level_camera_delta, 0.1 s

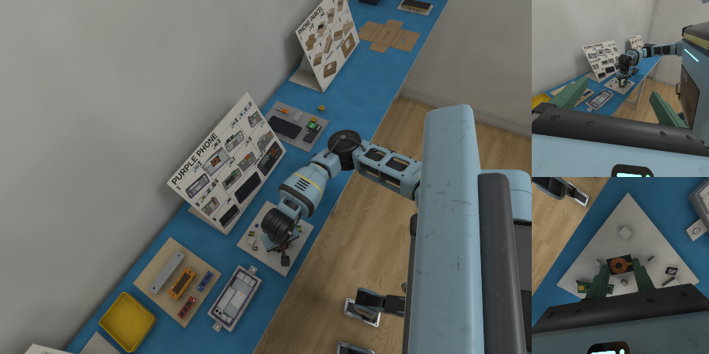R -37 900 242, 0 100 0, -92 0 -40, 40. L -82 572 -238, 2 16 99, 99 16 -5, 110. Base. Camera 1760, -9 87 49, 100 10 0

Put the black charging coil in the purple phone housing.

R500497500500500500497 L500500500 B500500500
